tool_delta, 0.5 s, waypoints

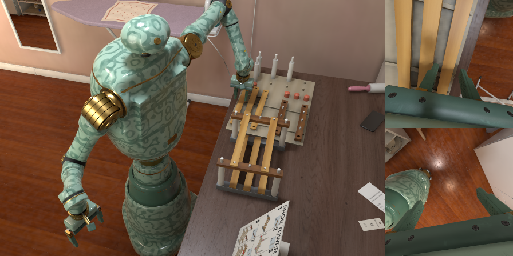R -413 1185 700, 0 100 0, -60 0 -80, 110. L 214 1238 1498, -1 100 -1, -94 -1 34, 43. Base. Camera 1305, -2 70 72, 100 3 0

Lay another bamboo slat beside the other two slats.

R500500500 L499500540500500500500 B500500500
